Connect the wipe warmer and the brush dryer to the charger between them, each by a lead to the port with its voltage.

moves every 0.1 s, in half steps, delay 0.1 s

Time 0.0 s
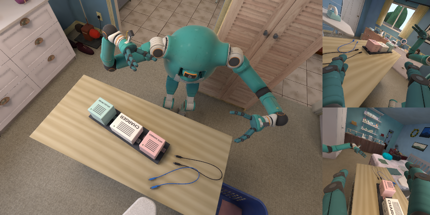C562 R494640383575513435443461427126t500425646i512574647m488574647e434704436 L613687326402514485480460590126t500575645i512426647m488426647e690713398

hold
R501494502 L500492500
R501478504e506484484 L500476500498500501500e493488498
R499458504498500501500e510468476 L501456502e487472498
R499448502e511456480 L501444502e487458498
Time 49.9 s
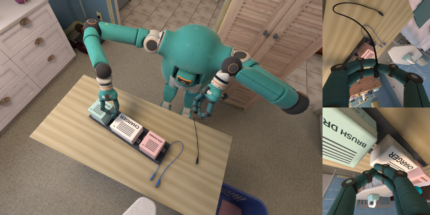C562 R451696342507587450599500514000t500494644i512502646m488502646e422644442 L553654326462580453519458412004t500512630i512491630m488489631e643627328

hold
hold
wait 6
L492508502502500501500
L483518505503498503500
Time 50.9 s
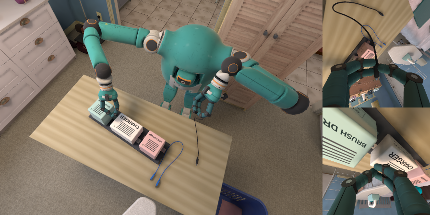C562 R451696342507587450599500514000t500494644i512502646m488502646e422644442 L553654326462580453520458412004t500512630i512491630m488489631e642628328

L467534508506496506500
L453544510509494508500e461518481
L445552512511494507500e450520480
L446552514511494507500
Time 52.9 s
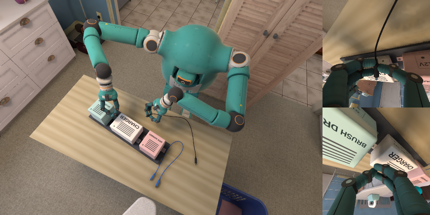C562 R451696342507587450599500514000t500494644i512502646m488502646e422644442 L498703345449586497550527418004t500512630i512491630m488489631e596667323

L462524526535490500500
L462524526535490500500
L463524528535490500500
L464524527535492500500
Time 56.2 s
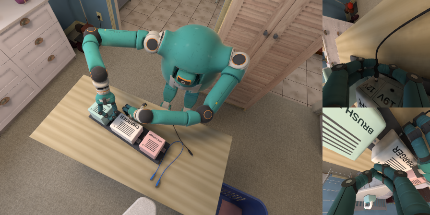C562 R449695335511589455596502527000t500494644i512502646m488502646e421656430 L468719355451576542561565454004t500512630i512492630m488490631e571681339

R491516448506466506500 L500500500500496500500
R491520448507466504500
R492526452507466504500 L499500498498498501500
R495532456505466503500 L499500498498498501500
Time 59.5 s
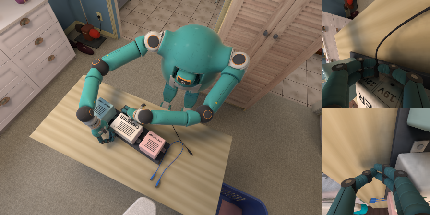C562 R448721316531593480554500584000t500494644i512503646m488503646e431674402 L467718352450576540562564456003t500511630i512492631m488490631e570680339

hold
Rm500499500 L502500501
Rt500501500i500499500
hold
hold
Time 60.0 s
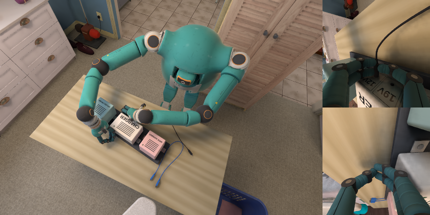C562 R448722316531593480554500584000t500494644i512503646m488503646e431674402 L467718352450576540562564456003t500511629i512492631m488490631e570680339

Rt500502499i500499499m500499499
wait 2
R498486499 Lt500491495i500507496m500508496
R497472497 Lt500500501i500501500m500501500
R496452495499504502500 Lt500502500i500499500m500499500
R498440494498510507500 L503500503t500503500i500497500m500498500
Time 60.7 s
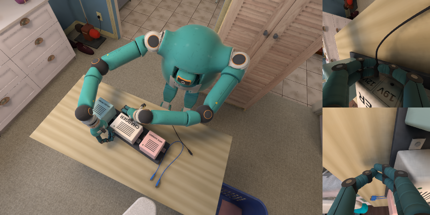C562 R447716315531593479555500583000t500494644i512503646m488503646e430671401 L467718352450576540562564456006t500513630i512491631m488488632e570680338

R499442496495520512500 L510494505t500504499i500496500m500497499
R500450500494528514500 L521486508t500508500i500491500m500493499
R503454503492532515500 L542478506i500490500m500492499
R504456505490532514500 L560472505t500505500
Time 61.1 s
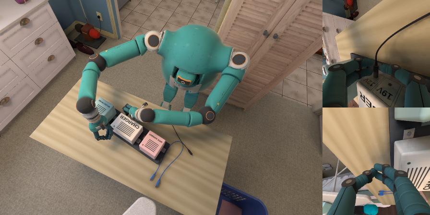C562 R447704315516594471569510571000t500494644i512503646m488503646e428665404 L472716354450577540562564455019t500519630i512484631m488483631e575680335

R504458507488532514500 L580470495502494493500
R505458509487532512500 L593472484501490483500
R508458512487532512500 L596476473499484477500
R507458515485532511500 L596482465498480471500
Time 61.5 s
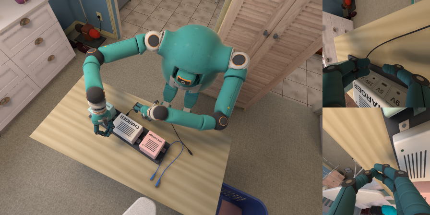C562 R447695316498591460583524551000t500494644i512503646m488503646e426661409 L491710351454581536572557461025t500521630i512480631m488479631e591678327

R507460517484532509500 L595486456497478470500
R508462520484530509500 L594490451497478470500
R513464523482528510500 L591494447498478471500
R511464524483526507500 L585498449496478472500e552460484
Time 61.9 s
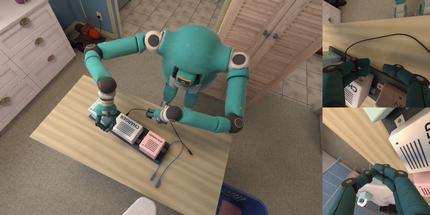C562 R449686321481585450589536527000t500494644i512503646m488503646e424657412 L512708340468591527588539473025t500521630i512480631m488479631e604671322

R508474519489516503500 L566500461494484479500e545404482
R503486511 L546502472495488485500e533370486
R502492508 L536500473497488489500e522384496
R502494506 L536504474498490488500e515418502
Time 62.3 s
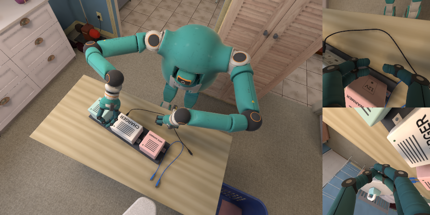C562 R450682324476582448590539519000t500494644i512503646m488503646e424655413 L524708333477595521595527483025t500521630i512480631m488479631e612649319

R504490505 L539500471497490489500e512428507
R504494505 L556504458495484483500e512414513
L573506444491476478500e508400520
L581512436489474476500e506404525
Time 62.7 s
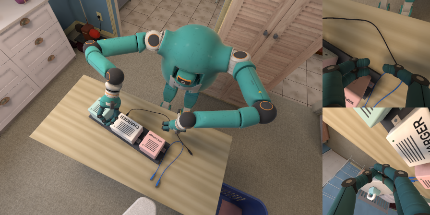C562 R451681324476582448590539519000t500494644i512503646m488503646e424655414 L536709324486598514599515494025t500521630i512480631m488479631e615630322

L582516433489474476500e494418527
L580522432487474477500e480432525
L575528436487476477500e471448521
L563538447490482482500e478480509
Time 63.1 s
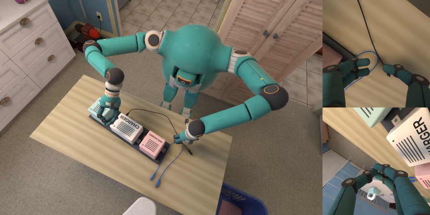C562 R451681325476582448590539519000t500494644i512503646m488503646e424654414 L553714309501600504599499513025t500521630i512480631m488479631e612615327

L547540456493488490500e491502498
L530542474496494495500
L513530488
L503514497
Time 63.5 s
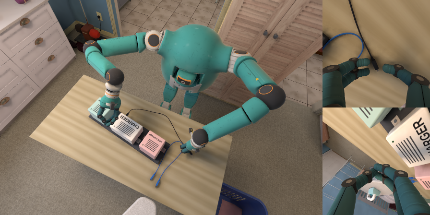C562 R451681324476582448590539519000t500494644i512503646m488503646e424655414 L560721302505600501598495519025t500521630i512480631m488479631e610617327

hold
hold
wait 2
L498506499
L494514495500498500500
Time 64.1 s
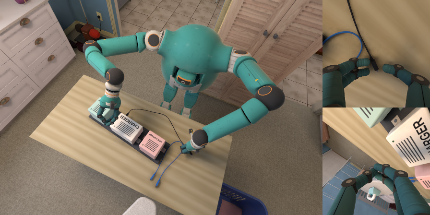C562 R451681324476582448590539519000t500494644i512503646m488503646e424654414 L560722302505600501598495519025t500521630i512480631m488479631e610618326

L494524495
L496530495500498500500e480514496
L499528498e484512496
L500518500e491506498
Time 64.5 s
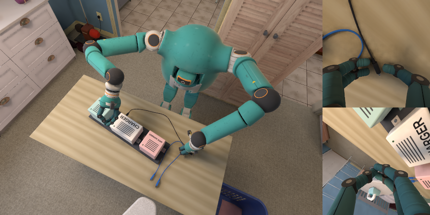C562 R451681324476582448590539519000t500494644i512503646m488503646e424655414 L560728302506600501598494520025t500521630i512480631m488479631e607621325

hold
L500506500
hold
hold
